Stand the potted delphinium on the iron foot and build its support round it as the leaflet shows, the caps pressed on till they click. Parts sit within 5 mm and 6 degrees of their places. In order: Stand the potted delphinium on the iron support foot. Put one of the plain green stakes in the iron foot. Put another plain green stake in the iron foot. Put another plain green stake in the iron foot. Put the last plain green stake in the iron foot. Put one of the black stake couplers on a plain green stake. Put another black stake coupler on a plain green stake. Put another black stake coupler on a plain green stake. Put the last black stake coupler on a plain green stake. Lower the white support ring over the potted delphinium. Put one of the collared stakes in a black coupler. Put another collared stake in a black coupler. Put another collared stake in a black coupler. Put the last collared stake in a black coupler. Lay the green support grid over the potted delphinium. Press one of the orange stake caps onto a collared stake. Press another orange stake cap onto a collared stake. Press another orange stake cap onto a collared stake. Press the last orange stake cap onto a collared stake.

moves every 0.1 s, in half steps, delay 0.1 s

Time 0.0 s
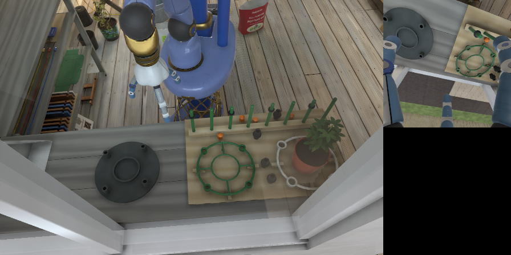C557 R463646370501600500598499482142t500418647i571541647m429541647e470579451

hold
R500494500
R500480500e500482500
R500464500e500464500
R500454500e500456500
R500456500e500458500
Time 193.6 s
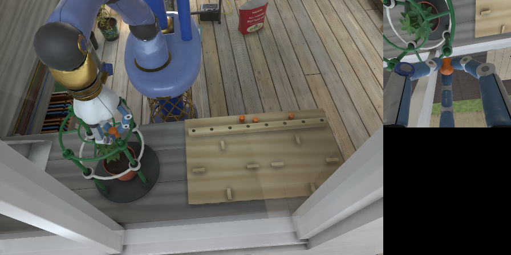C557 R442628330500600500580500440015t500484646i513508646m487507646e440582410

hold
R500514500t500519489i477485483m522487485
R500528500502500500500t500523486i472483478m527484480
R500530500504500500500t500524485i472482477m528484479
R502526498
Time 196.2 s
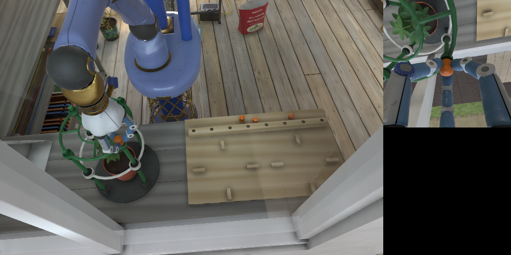C557 R442639330501600502580500440013t500484645i511508644m487508645e439582410

Rt500499500i500501500m499500500
Rt500499500i501501500m499501500
Rt500499500m499501500
Rt500498500i501501500m499501500
Rt500495500i505503500m495503500
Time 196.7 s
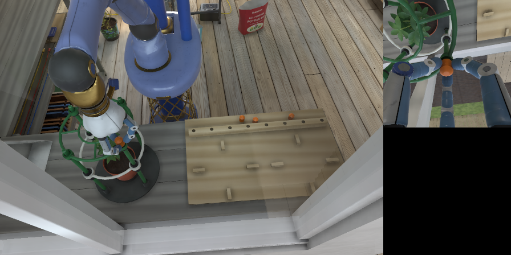C557 R442640330501600502580500440019t500482645i513509645m485509646e439582410

Rt500493501i507503501m493503501
Rt500495501i507503501
hold
R500496500t500497501i504502501m497502501
R500480500
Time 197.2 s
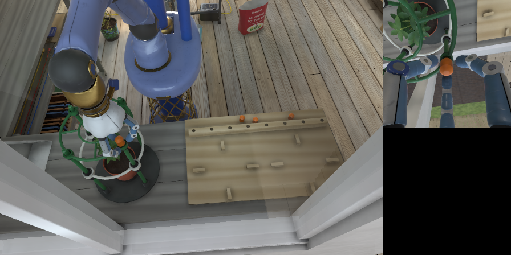C557 R442640330501600502580500440033t500475646i521512646m479512646e439582410

R504462504i503501500
R527458518500506500500t500499500m499501500
R554462533500510500500i501500500
R575474545498514500500
R586486553498516500500
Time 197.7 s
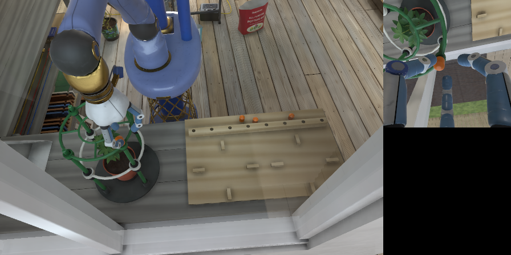C557 R450631335501600501577500436039t500473647i524514646m477514647e443578416

R588498554500514500500
R590510554500514500500
R590524552500518500500
R586534553500522498500
R581544551498524498500
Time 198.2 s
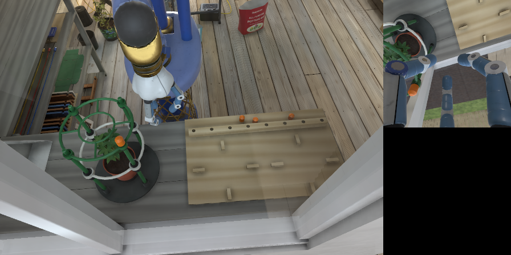C557 R474634349501600499565499424039t500473647i524514646m476514647e450572429

R579552547498522498500
R577558545498520498500
R575562543498518498500
R573562543498516498500
R573562545500516498500
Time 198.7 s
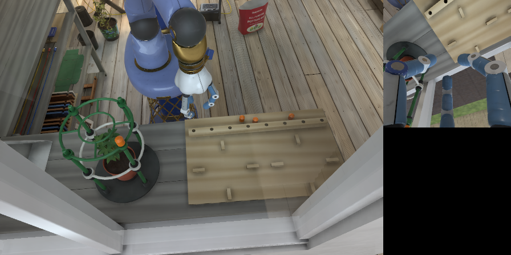C557 R495649362501600497549497413039t500473647i524514646m476514647e455570433

R571560544500518498500
R573562543498518498500
R573562543498518498500
R573562543498518498500
R571566542498522498500
